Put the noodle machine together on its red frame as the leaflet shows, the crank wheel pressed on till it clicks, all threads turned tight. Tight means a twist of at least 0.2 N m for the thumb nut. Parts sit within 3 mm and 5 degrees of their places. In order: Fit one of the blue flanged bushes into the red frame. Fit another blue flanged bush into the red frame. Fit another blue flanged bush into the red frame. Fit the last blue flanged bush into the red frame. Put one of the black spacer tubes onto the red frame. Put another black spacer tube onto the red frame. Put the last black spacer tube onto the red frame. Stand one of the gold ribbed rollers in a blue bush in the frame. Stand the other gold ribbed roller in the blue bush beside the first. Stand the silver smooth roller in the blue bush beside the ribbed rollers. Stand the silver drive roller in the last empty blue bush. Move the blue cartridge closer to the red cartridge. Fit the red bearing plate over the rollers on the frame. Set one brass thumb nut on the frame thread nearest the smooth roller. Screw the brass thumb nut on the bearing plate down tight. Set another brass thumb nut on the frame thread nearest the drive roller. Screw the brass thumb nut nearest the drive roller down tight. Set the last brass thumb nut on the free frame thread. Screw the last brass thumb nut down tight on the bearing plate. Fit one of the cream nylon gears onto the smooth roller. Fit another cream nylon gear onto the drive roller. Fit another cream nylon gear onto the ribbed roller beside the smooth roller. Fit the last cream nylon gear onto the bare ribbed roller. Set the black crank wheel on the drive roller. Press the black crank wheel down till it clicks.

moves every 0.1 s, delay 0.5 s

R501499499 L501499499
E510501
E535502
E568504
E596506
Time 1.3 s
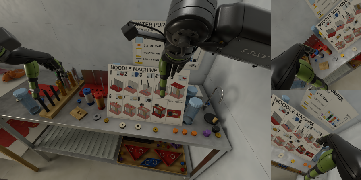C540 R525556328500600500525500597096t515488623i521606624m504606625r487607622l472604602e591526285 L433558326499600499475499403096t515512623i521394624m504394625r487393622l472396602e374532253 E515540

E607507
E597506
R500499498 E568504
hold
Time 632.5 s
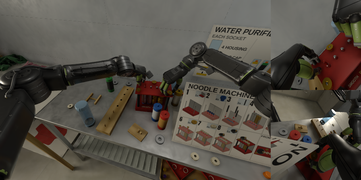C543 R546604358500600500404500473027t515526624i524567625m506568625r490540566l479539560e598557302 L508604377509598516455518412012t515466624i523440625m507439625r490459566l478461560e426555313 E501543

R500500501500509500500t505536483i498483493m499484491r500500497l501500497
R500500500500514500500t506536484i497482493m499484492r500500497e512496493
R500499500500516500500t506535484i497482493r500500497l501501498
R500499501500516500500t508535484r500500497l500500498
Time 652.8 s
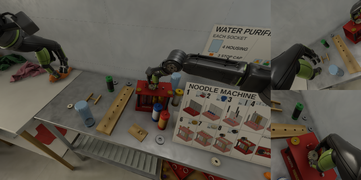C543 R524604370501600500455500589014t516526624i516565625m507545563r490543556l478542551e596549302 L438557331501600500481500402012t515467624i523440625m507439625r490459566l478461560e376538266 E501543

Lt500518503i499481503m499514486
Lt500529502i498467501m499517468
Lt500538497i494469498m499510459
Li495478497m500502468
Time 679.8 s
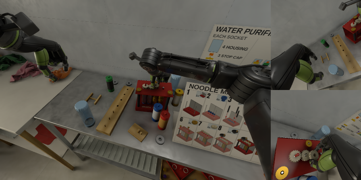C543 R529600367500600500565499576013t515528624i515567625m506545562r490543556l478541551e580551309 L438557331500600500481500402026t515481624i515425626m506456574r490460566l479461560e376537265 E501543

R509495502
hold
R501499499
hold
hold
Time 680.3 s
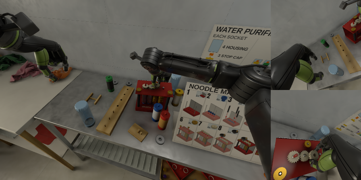C543 R531599367500600500565499576013t515528624i515567625m506545562r490543556l478541551e581551309 L438557331500600500481500402026t515481624i515425626m506456574r490460566l479461560e376537265 E501543

hold
R501502499500496500500
R501505499500493500500
R502505499500495500500
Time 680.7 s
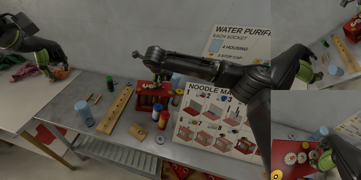C543 R532599368500600500565500576013t515528624i515567625m506545562r490543556l478541551e582551309 L438557331500600500481500402026t515481624i515425626m506456574r490460566l479461560e376537265 E501543

R501504499
R501504499
R501504499
hold
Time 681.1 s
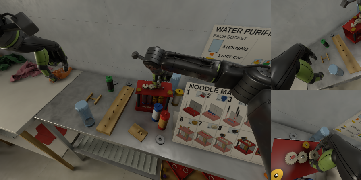C543 R532599368500600500562499578013t515528624i515567625m506545562r490543556l478541551e582551309 L438557331500600500481500402026t515481624i515425626m506456574r490460566l479461560e376537265 E501543

hold
hold
hold
hold
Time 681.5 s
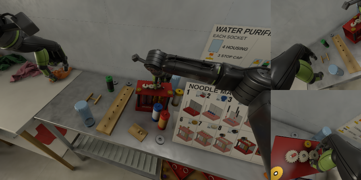C543 R532602368500600500560500580013t515528624i515567625m506545562r490543556l478541551e583552308 L438557331500600500481500402026t515481624i515425626m506456574r490460566l479461560e376537265 E501543

R501504499e500500500
R501509498e500503500
R501507498e501502499
R501504498
hold
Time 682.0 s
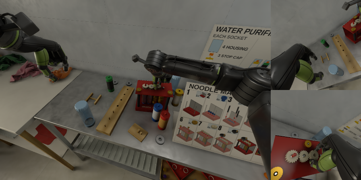C543 R532602368500600500560500580013t515528624i515567625m506545562r490543556l478541551e583552308 L438557331500600500481500402026t515481624i515425626m506456574r490460566l479461560e376537265 E501543

hold
R501501499
R501498498
hold
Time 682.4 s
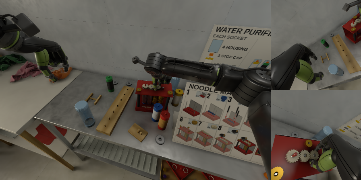C543 R532603368500600501560499580013t515528624i515567625m506545562r490543556l478541551e584552308 L438557331500600500481500402026t515481624i515425626m506456574r490460566l479461560e376537266 E501543

R501498499
hold
hold
Rt501513496i502486496
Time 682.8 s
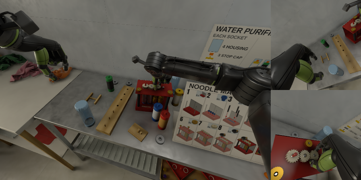C543 R532603368501600501560499580014t515528624i515567625m506545562r490543556l478541551e583552308 L438556331500600500481500402026t515481624i515425626m506456574r490460566l479461560e376537266 E501543

Rt500505499i501495499
Rt500499500i500501500
Rt500497500i500503500
Rt500495500i500505500
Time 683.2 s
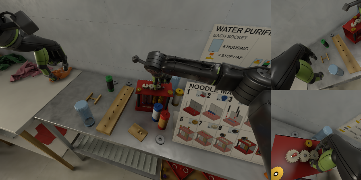C543 R532603368501600500560499580014t515528624i515567625m506545562r490543556l478541551e583552308 L438556331500600500481500402026t515481624i515425626m506456574r490460566l479461560e376537265 E501543

Rt500493500i500506500m500499505r500499502l500500503
Ri500504500m500499506r500498506l500499503
Rm500500506r500499504l501498506
Rm500500506l500498504
Rm500500506r500500502l500500503
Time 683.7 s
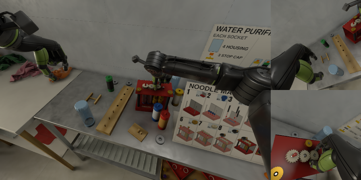C543 R532603368500600500560500580017t515525624i515569625m506545562r490543556l478541551e583552308 L438556331500600500481500402026t515481624i515425626m506456574r490460566l479461560e376537265 E501543

Rl500500502
Rr500500502
R501498498r500500502
R501490498l500500501
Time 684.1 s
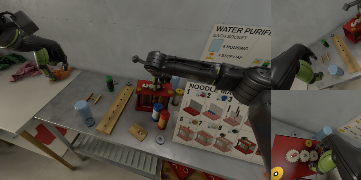C543 R532603368500600500560500580026t515519624i515575625m506544568r490541561l479540555e583552308 L438556331500600500481500402026t515481624i515425626m506456574r490460566l479461560e376537265 E501543

R501480499r500500502
R501469499
R503462497500498500500r500499501
R511464486501492500500r500499501
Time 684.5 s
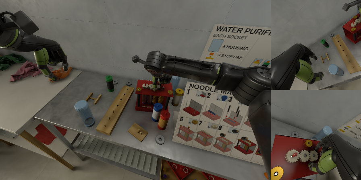C543 R532603368500600500560500580026t515519624i515575625m506544574r490541563l478539558e583552308 L438556331500600500481500402026t515481624i515425626m506456574r490460566l479461560e376537265 E501543

R521469474502486500500e537485482
R526472468502483501500e546488475
R526472467502482501500e544490472
R525473467502482500500
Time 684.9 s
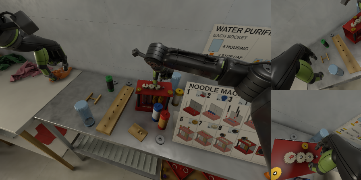C543 R532593367500600500560500580026t515519624i515575625m506544574r490541565l478539559e583548308 L438556331500600500481500402026t515481624i515425626m506456574r490460566l479461560e376537265 E501543

R524471468502482500500
R524472468502482500500
R525472468502482500500
R526472467502483500500
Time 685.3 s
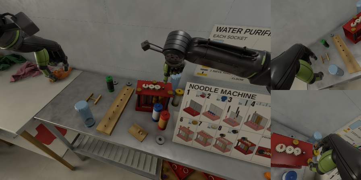C543 R540581357499600503542497591026t515519624i515575625m506544574r490540566l478539559e597543301 L438557331500600500481500402026t515481624i515425626m506456574r490460566l479461560e376537265 E501543

R525472468502483500500
R525472468502482500500
R525472468502482500500
R525472468502482500500
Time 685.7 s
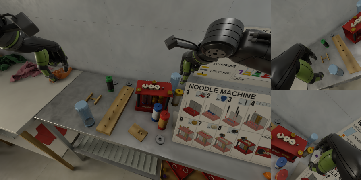C543 R550569344498600506516494598026t515519624i515575625m506544574r490540566l478539559e614540287 L438557331500600500481500402026t515481624i515425626m506456574r490460566l479461560e376537265 E501543

R524473468502482500500
R524473468502482500500
R524472468502482500500
R524472468502482500500
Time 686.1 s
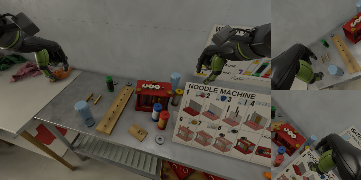C543 R561557330496599509490490599026t515519624i515575625m506544574r490540566l478539559e626541270 L438557331500600500481500402026t515481624i515425626m506456574r490460566l479461560e375537266 E501543

R524472468501482500500
R524472468501482500500
R524472468502482500500
R524473468502482500500
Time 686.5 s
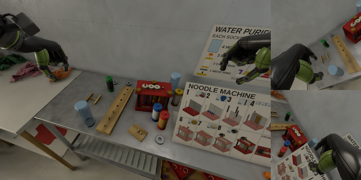C543 R571546317493599512464487592026t515519624i515575625m506544574r490540566l478539559e633544254 L438557331500600500481500402026t515481624i515425626m506456574r490460566l479461560e375537266 E501543

R523474470502484499500
R514484482501490499500
R504494494
R499499500499499500500
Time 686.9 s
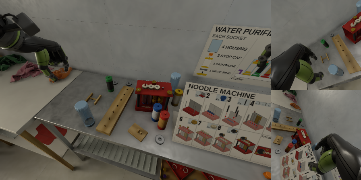C543 R581534304489599512441484579026t515519624i515575625m506544574r490540566l478539559e635547244 L438557331500600500481500402026t515481624i515425626m506456574r490460566l479461560e375537266 E501543

hold
hold
hold
hold
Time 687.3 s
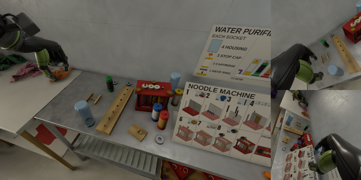C543 R589526294487598513427481566026t515519624i515575625m506544574r490540566l478539559e635546242 L438557331500600500481500402026t515481624i515425626m506456574r490460566l479461560e375537266 E501543

R499500499
R498500500
R498499500
hold
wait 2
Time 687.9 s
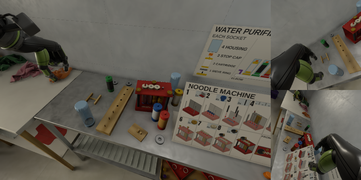C543 R589526294487598513427482566026t515519624i515575625m506544574r490540566l478539559e635546242 L438557331500600500481500402026t515481624i515425626m506456574r490460566l479461560e375537266 E501543

hold
R501501499499501500500
R502503500497503501500
R504505501495505503500
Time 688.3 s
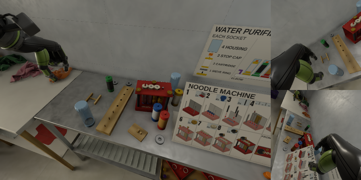C543 R588526294487598513427482566026t515519624i515575625m506544574r490540566l478539559e635546242 L438557331500600500481500402026t515481624i515425626m506456574r490460566l479461560e375537266 E501543

R506508501494507504500
R508511501492509505500
R510513501489512506500
R512515501488514507500
R514517501486516507500
R515519500485518507500
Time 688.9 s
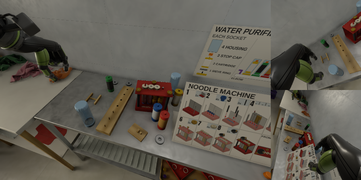C543 R589527294485599509430483570026t515519624i515575625m506544574r490540566l478539559e635547242 L438557331500600500481500402026t515481624i515425626m506456574r490460566l479461560e375537266 E501543

R516520499484519507500
R518522498482521508500e499502480 Le500500499
R519523496481524507500e499499478
R521523494479526506500e497497477
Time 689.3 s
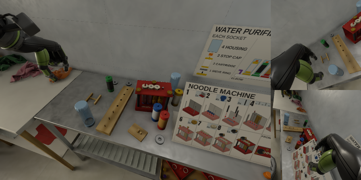C543 R594533295477597497444489582026t515519624i515575625m506544574r490540566l478539559e636549237 L438557331500600500481500402026t515481624i515425626m506456574r490460566l479461560e375537266 E501543

R521522492479527505500e496493476
R521522491479528503500e496490478
R521520490479529502500e495486480
R521518489479530500500e494482481
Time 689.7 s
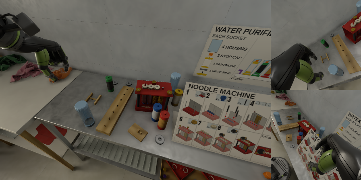C543 R600542294463591483470506595026t515519624i515575625m506544574r490540566l478539559e636552230 L438557331500600500481500402026t515481624i515425626m506456574r490460566l479461560e375537266 E501543

R522517488479531498500e492477480
R521514487479531497500e491473484
R521511486480530495500e490470487
R520509487481530493500e490470492
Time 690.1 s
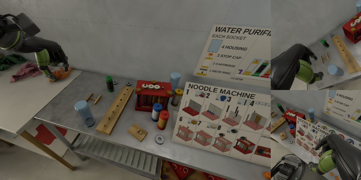C543 R609552291447581473508536593026t515519624i515575625m506544574r490540566l478539559e634549220 L438557331500600500481500402026t515481624i515425626m506456574r490460566l479461560e375537266 E501543

R519506488482529491500e489468496
R518503489482528489500e488466501
R517501490484526488500e487466505
R515499492485524487500e487467508
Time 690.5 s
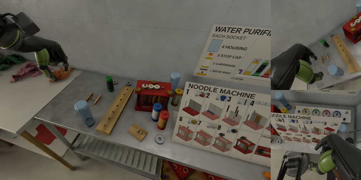C543 R618559286436573476545561565026t515519624i515575625m506544574r490540566l478539559e631539212 L438557331500600500481500402026t515481624i515425626m506456574r490460566l479461560e375537266 E501543

R513497494486522486500e487468512
R512496496488520485500e487470515
R510496498489518485500e487473517 L499500500
R509495500490516486500e487476519
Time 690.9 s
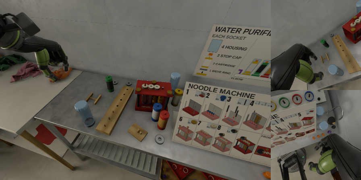C543 R627562281437576484573565520026t515519624i515575625m506544574r490540566l478539559e626525210 L438557331500600500481500402026t515481624i515425626m506456574r490460566l479461560e375537266 E501543

R508494502492514486500e488479519
R506494502493512487500e489481519
R504495503494510488500e489484518
R503496503495508489500e491487517
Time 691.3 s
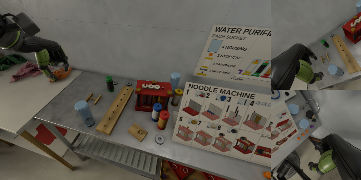C543 R634562279448585487585549481026t515519624i515575625m506544574r490540566l478539559e621512215 L438557331500600500481500402026t515481624i515425626m506456574r490460566l479461560e375537266 E501543

R503497503495507490500e492490516
R502497503496505492500
R501497503498503494500
R501497501499502496500
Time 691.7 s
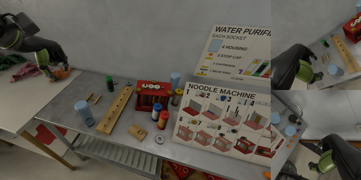C543 R638560279464592485586527457026t515519624i515575625m506544574r490540566l478539559e615502223 L438557331500600500481500402026t515481624i515425626m506456574r490460566l479461560e375537266 E501543

R500499500499502498500
hold
hold
hold
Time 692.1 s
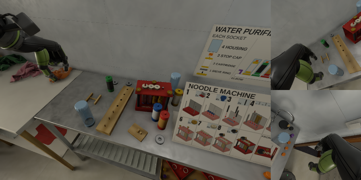C543 R640559281476595481584511447026t515519624i515575625m506544574r490540566l478539559e612498230 L438557331500600500481500402026t515481624i515425626m506456574r490460566l479461560e375537266 E501543

B499498503
B495491511
B489482523
B483472535
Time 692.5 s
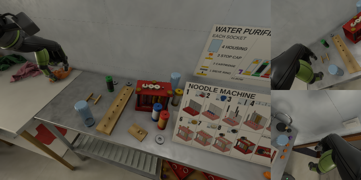C543 R640559281479596481583507445026t515519624i515575625m506544574r490540566l478539559e611497232 L438557331500600500481500402026t515481624i515425626m506456574r490460566l479461560e375537266 E501543

B478463545
B473455555
R504500498500500500500 B471450562
B469446568
B468443571
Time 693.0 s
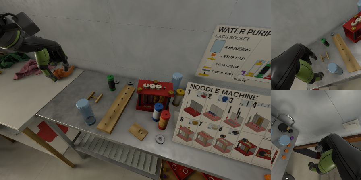C544 R640558281480596480583506445026t515519624i515575625m506544574r490540566l478539559e613496230 L438558331501600500481500402026t515481624i515425626m506456574r490460566l479461560e377537265 E501543

B467441573
B468442571
B469445569
R500500501 B471449564
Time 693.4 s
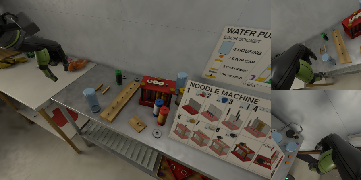C543 R641559281479596481583507445026t515519624i515575625m506544574r490540566l478539559e612497232 L439557331500600500481500402026t515481624i515425626m506456574r490460566l479461560e376537266 E501543

B474455556
B478462547
B483471537
B488479527
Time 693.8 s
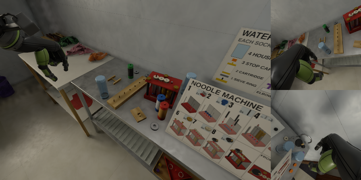C543 R640558281479596481583507445026t515519624i515575625m506544574r490540566l478539559e611497232 L438557331500600500481500402026t515481624i515425626m506456574r490460566l479461560e376537266 E501543

B493489514
hold
hold
hold
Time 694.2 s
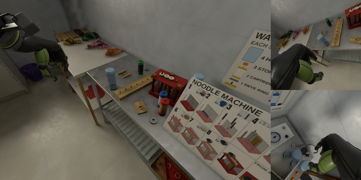C543 R640559282479596481583507445026t515519624i515575625m506544574r490540566l478539559e610497233 L438556331500600500481500402026t515481624i515425626m506456574r490460566l479461560e374537267 E501543

hold
hold
hold
hold
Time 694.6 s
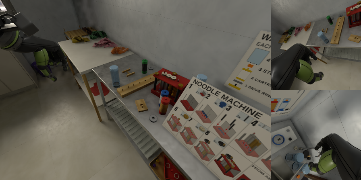C543 R639559282479596481583507445026t515519624i515575625m506544574r490540566l478539559e610496232 L437557331500600500481500402026t515481624i515425626m506456574r490460566l479461560e374537266 E501543

hold
hold
E498500
E483499
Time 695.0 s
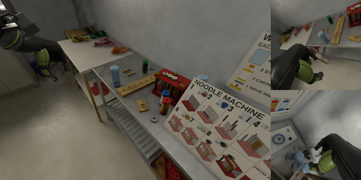C543 R640559281479596480583506445026t515519624i515575625m506544574r490540566l478539559e611497232 L438557331500600500481500402026t515481624i515425626m506456574r490460566l479461560e376537266 E501543

E454497
E419495
E389493
E372492
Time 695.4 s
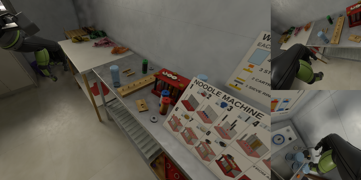C543 R640559281479596480583507445026t515519624i515575625m506544574r490540566l478539559e611497232 L438557331500600500481500402026t515481624i515425626m506456574r490460566l479461560e375537266 E501543

E371492
E385493
E413494
hold
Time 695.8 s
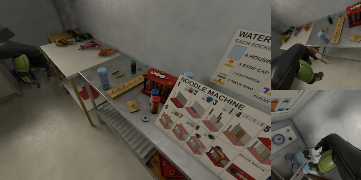C543 R631559302483596478591507458026t515519624i515575625m506544574r490540566l478539559e609497249 L423557320500600500496500400026t515481624i515425626m506456574r490460566l479461560e371537246 E492543

hold
hold
hold
hold
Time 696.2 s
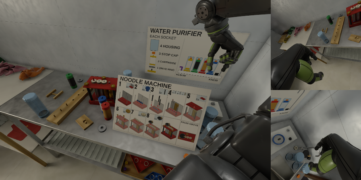C541 R576560357497596472599507510026t515519624i515575625m506544574r490540566l478539559e585497301 L388558267500600500548500412026t515481624i515425626m506456574r490460566l479461560e381538177 E462541

hold
hold
R515510496494504498500i500501500
R530521493489508497500
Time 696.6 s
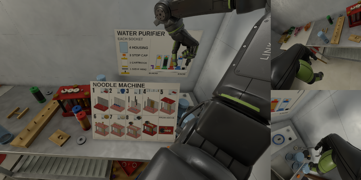C540 R552560368501596472596507527026t515519624i515575625m506544574r490540566l478539559e571498314 L383558247500600500562500422026t515481624i515425626m506456574r490460566l479461560e392538157 E452540

R537526492487510496500
R536526492487509496500
R535526492486509496500e498509513
R535525491486509496500e492507514
R535525491487509495500e490507516
R533527491488509496500e491512519
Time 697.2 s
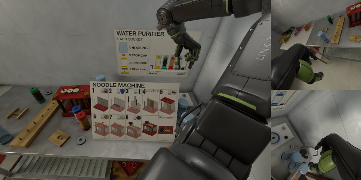C540 R558564367502593464598506521026t515519624i515575625m506544574r490540566l478539559e573500316 L383558247500600500563500422026t515481624i515425626m506456574r490460566l479461560e393538157 E451540

R521534495492506497500e496517518
R508541498e502522517
R501544499e504523515
R499541498
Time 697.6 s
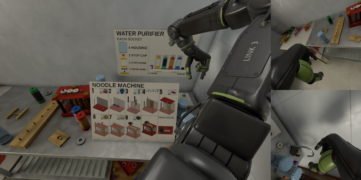C540 R573575363500584445600504506027t515519624i515576625m506544574r490540566l478539559e572504321 L383558247500600500563500422026t515481624i515425626m506456574r490460566l479461560e392538156 E451540

R499526498
R499508499
hold
hold
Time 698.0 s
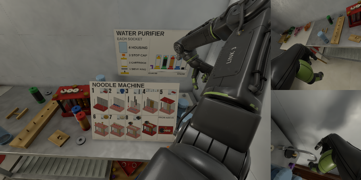C540 R583590360498576435600500497027t515519624i515576625m506544574r490540566l478539559e571512329 L383558246500600500563500422026t515481624i515425626m506456574r490460566l479461560e392538156 E451540

hold
hold
hold
R499498499
